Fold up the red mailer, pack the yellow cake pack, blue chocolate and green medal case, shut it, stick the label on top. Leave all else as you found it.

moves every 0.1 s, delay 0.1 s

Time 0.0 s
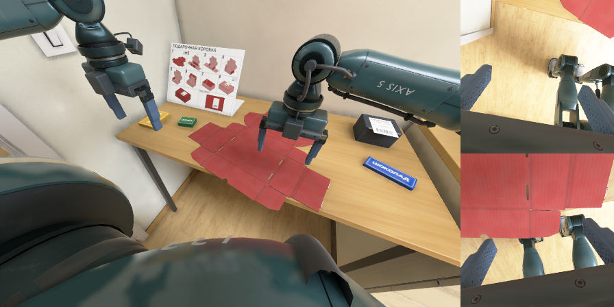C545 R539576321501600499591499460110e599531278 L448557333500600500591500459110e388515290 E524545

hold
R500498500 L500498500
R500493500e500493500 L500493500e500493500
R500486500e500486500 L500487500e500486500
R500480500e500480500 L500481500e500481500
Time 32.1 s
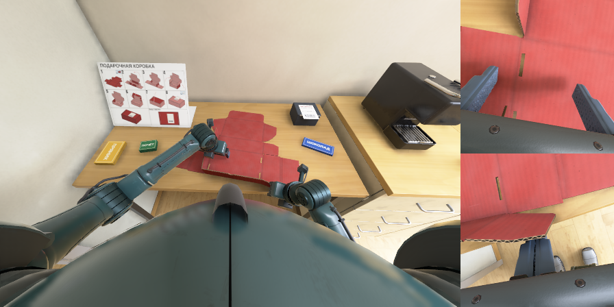C552 R543643313478588541594530485000e582613223 L487640358510592539597500475096e428598286 E500552

L490502477500495500500
L495505487
L499508499
L501510506
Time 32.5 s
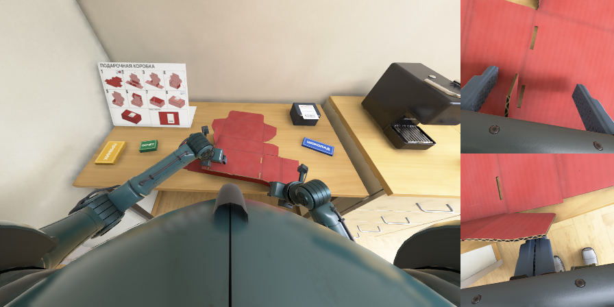C552 R543643313478588541594530485000e582613223 L484642351508591540598500480096e424601280 E500552

L502508509
L503507510
L503509510
L502511506
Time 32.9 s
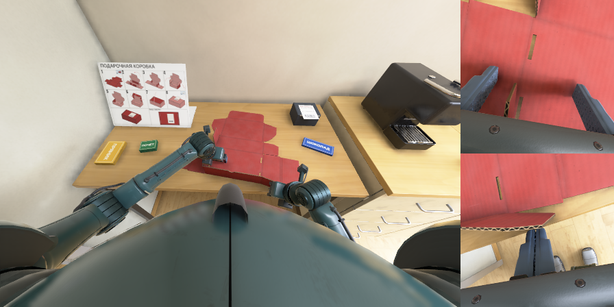C552 R543643313478588541594530485000e582613223 L485644355508592539598500480096e426601282 E500552

L501512501
L500512500
hold
hold
R504500504500496500500
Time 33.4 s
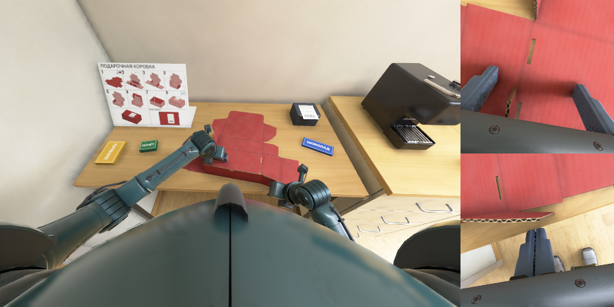C552 R543643313478588541594530485000e582613223 L485644356507592539598501480096e427601283 E500552

R508500509500492500500
R510501519
R509501528499498500500
R504501533498499500500
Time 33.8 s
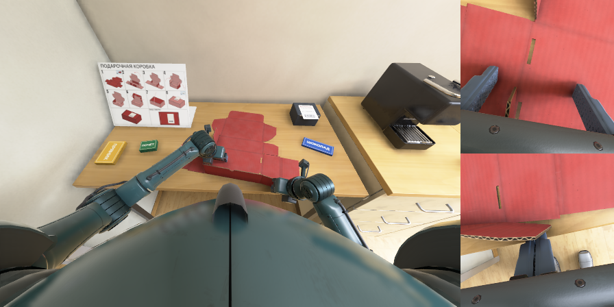C552 R546643318475588540595530492000e586613227 L485644356507592539598501480096e427601283 E500552

R499501533496500501500
R492501530492500502500
R485501527489500502500
R477501522488501503500
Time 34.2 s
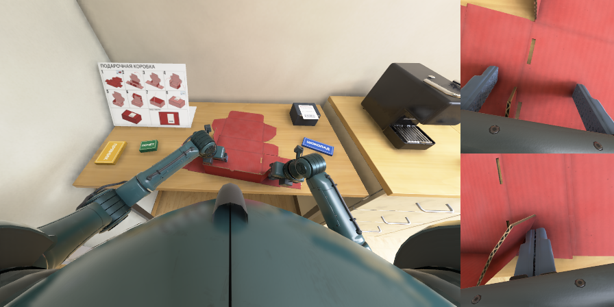C552 R545643331473591532595531490000e584614243 L485644356507592539598501480096e427601283 E500552

R473501516487501503500
R469501508487500503500
R467501501488500503500
R469501492492500502500
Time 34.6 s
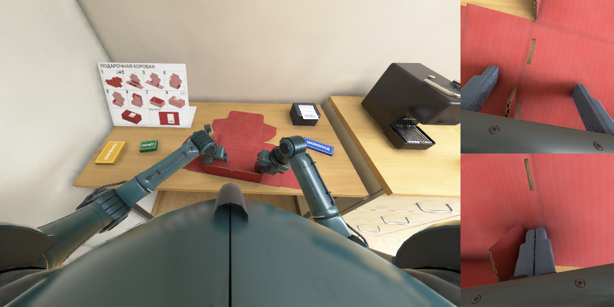C552 R533644336470594514593532484000e575614259 L485644356507592539598501480096e427601283 E500552

R475500486
R484501489499500500500
R496501499
R513500521500500499500
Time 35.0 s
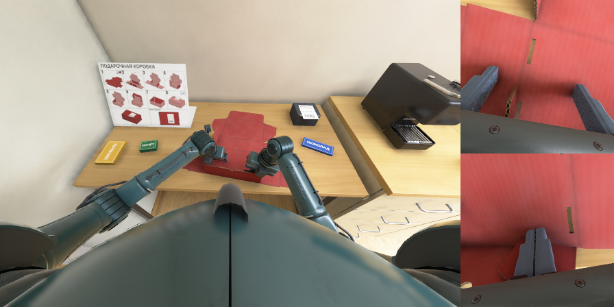C552 R524644332469595510593532482000e568614261 L485644356507592539598501480096e427601283 E500552

R528499540501501496500
R543497542503502490500
R554494535504502484500
R560495530505502481500
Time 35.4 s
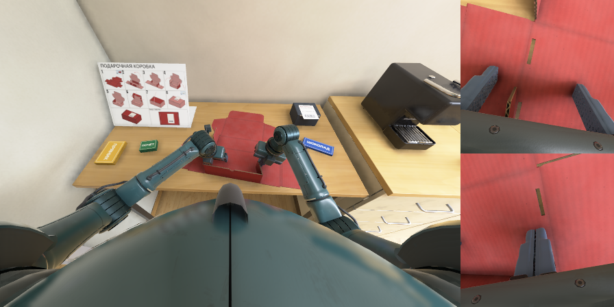C552 R538643346479597513595523481000e572610270 L485644356507592539598501480096e427601283 E500552

R559498530506502480500
R553506537505502482500
R542513540504502485500
R525516527503501490500
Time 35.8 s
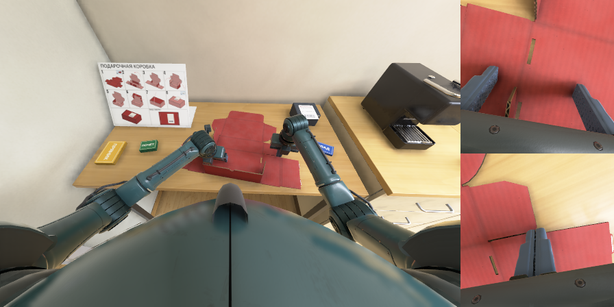C552 R561643360506598520598498479000e580604278 L485644356507592539598501480096e427601283 E500552

R508516510
R500511502
hold
hold
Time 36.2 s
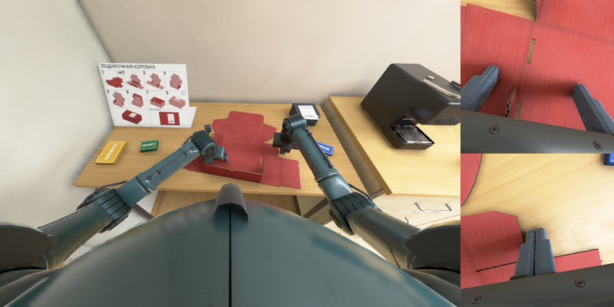C552 R565646365512597522597493479000e580602282 L485644357507592539598501480096e428601284 E500552

R496511503
R493510505500501500500
R492507505
R493505505501500502500
R493501505502499507500
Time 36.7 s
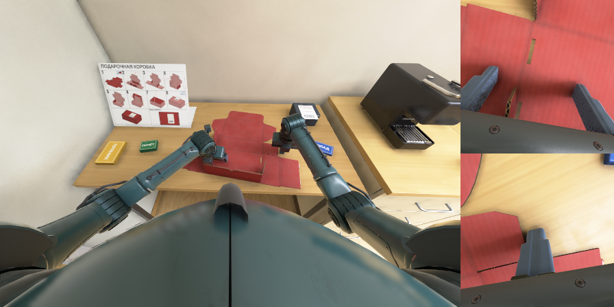C552 R565645365513597522597492478000e579602283 L485644357507592539598501480096e427601284 E500552

R494498504503498511500
R496494503503497513500 L500512500
R495491502503496514500
R494491502503496514500
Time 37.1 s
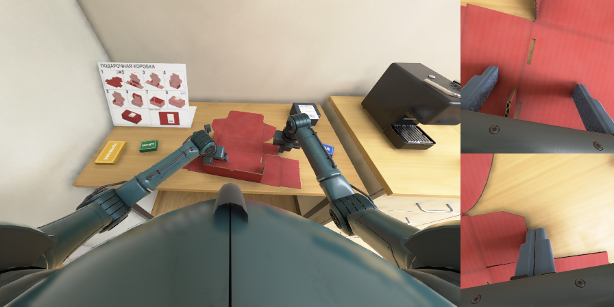C552 R563644366500597525598505481000e581602281 L485644356507592539598501481096e427601283 E500552

R492491503503497514500
R490491503503497515500
R488492503503496515500
R484495503503496515500
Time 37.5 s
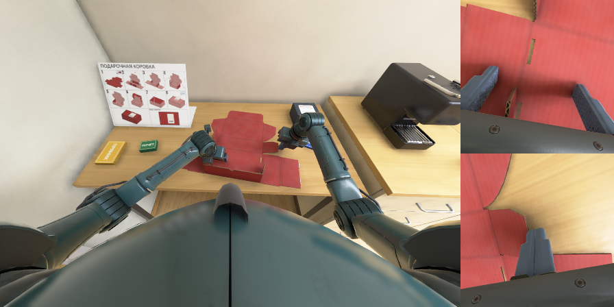C552 R562640367480594528596525486000e583603279 L485644356507592539598501481096e427601283 E500552

R479497504503496515500
R471499505501497511500
R466500505500498505500
R462502505
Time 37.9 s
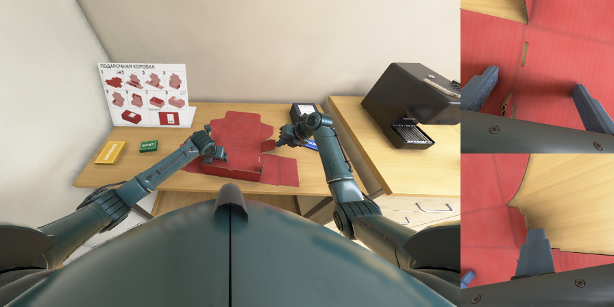C552 R556636369462587531590542491000e582603279 L485644356507592539598501481095e427601283 E500552

R468502507
R471507507
R467516506
R468523506
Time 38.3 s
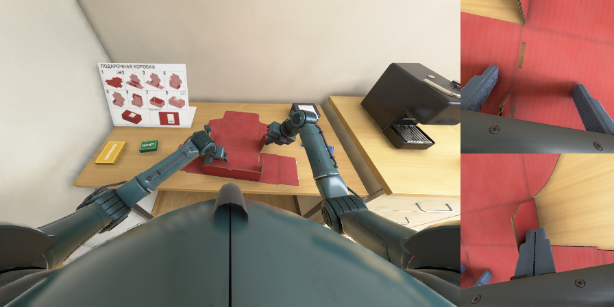C552 R542637371461587531590543492000e575603282 L485644357507591540598501481095e427601283 E500552

R470526504
R480519503
R489507501
R493485502498500499500
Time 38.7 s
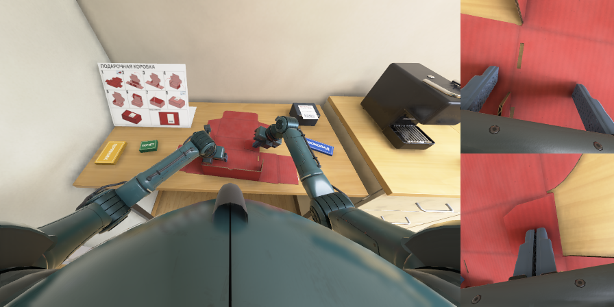C552 R533644373461587532590543492001e568603283 L485644357507591540598501481095e427601283 E500552

R498464506498502497500
R518463521500505494500
R535482532500507491500
R542509532499508488500
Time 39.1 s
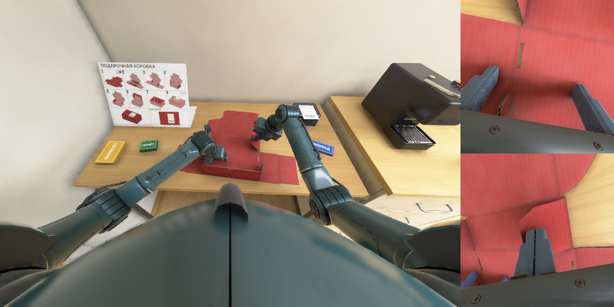C552 R534633376467589532592538489000e569600288 L485644356507591540598501481095e428601283 E500552

R537528522499507488500
R523524511500505493500
R508510504
R501502501
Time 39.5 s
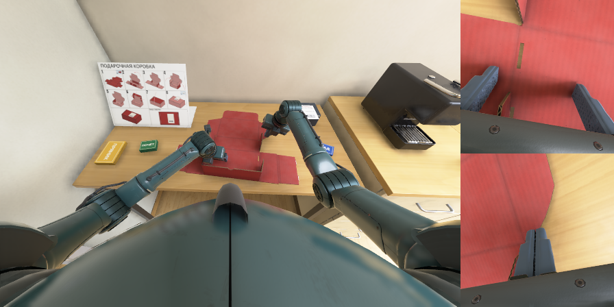C552 R549639386483593533595524479000e570593294 L485644356507591540598501481095e427601283 E500552

hold
hold
hold
R500502501
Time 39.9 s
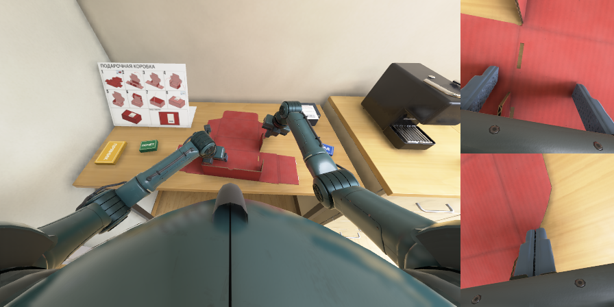C552 R549639386484593534595524479000e570594294 L485644356507591540598501481095e427601283 E500552

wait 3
R489502506499496500500
R479502509499493500500
R482501503
R493500493500498499500
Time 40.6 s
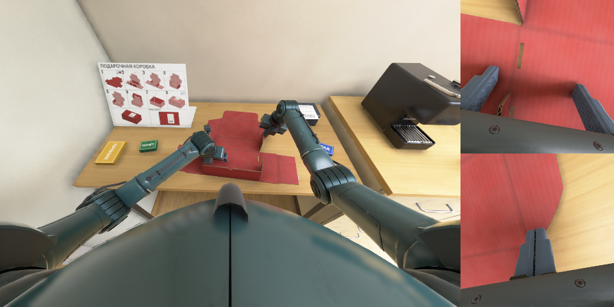C552 R545639388482593532596524484000e568591296 L485644356507591540598501481095e427601283 E500552

R497493486502496499500
R497485484504493499500
R495483480505492497500
R494485478505491496500
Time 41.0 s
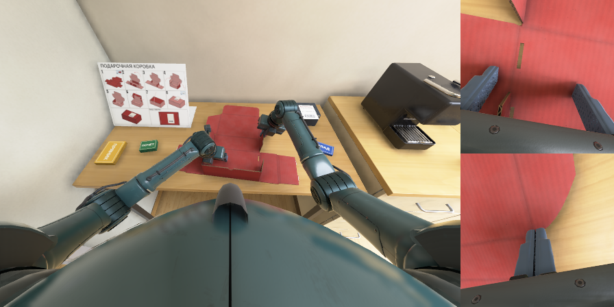C552 R542636383481592534597523491000e570596292 L485644356507591540598501480095e427601283 E500552

R493487476504491495500
R492491474504492494500
R492495473504494492500
R492500472504495491500
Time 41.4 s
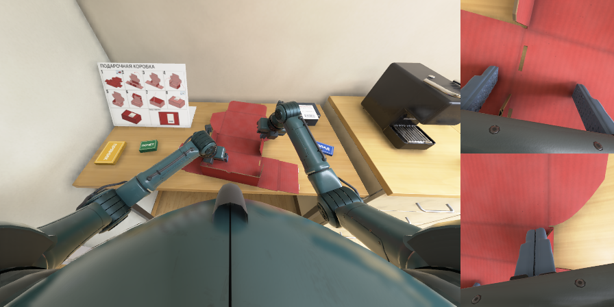C552 R540629373484590540599516504000e574602284 L486644356508592540598501479095e427601283 E500552

R492505472503496490500
R493509474503497491500 L497512499500498499487
R495510483501498494500 L493511500499498499500e495499497
R498508492 L490510500499499499477
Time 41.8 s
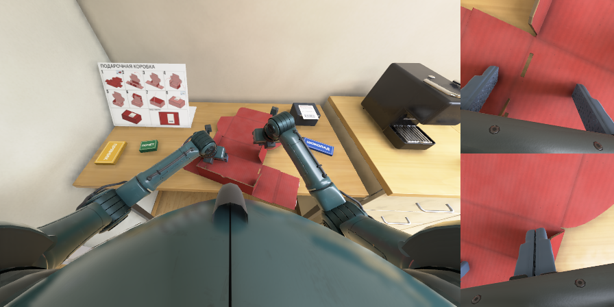C552 R537629362493588546599502511000e576606276 L485644356507592540598501480091e427601283 E500552

L489510501499499499500
L489510501
L491510500
hold
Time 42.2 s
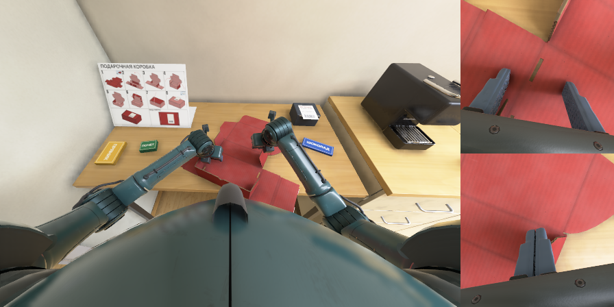C552 R536631360495589546599500512000e576607275 L483644357507592538598501480067e425600283 E500552

hold
hold
R494490505499500500513 L496503501
R489479507499501500540 L496496502
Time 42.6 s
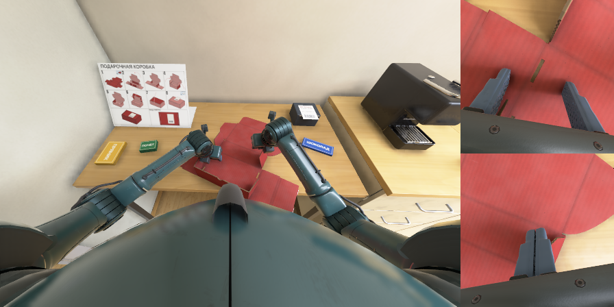C552 R536631360495589546599500511000e576607275 L482645357508592539598500480067e425600283 E500552

R486481494496506500540 L498490503
R487490476493511500540 L501485503501500499528
R488497466492514500540 L502490502
R489502464493516500533
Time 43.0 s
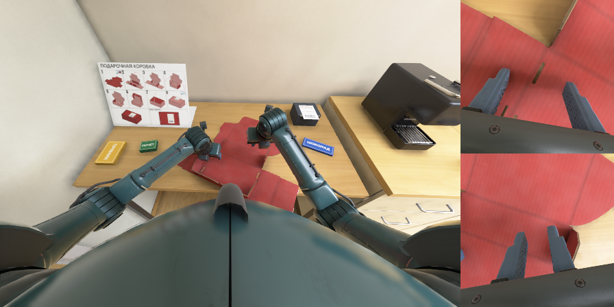C552 R531624356498591541600501503031e571606278 L481641357508592538598500481073e424599283 E500552

R489509465493516500500
R491515468492515500500
R494521478490513501500
R497526487489511503500
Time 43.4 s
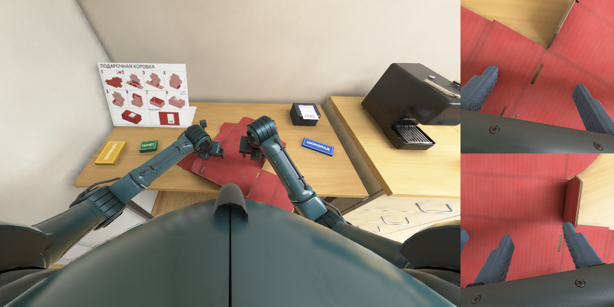C552 R527627342506595530598500480064e564610272 L482640357508592539598500481096e424599284 E500552

R499532494489508503500e495502497
R499536496491506503500
R500530499495503502500
R500521499
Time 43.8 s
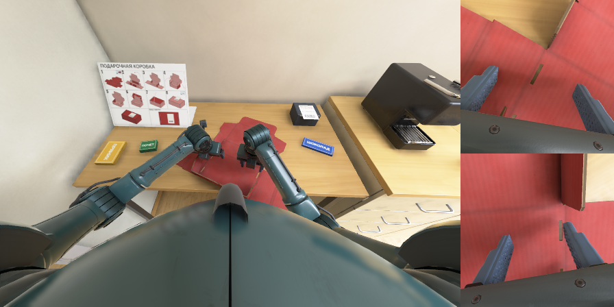C552 R526640338505599514595500468064e560611270 L482640357508592539598500481096e424599284 E500552

R500515500
R500513501
R502512508500496500500
R504512516499491500500
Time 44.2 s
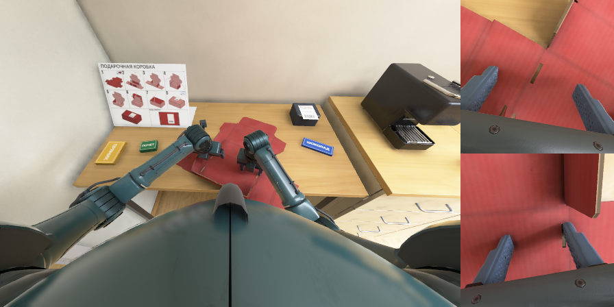C552 R526645338504599513594500467064e560611269 L482640358508592539598500481096e424599285 E500552

R505512522500488500500
R506512523500488500500
R505512523501488500500
R505512523501488500500
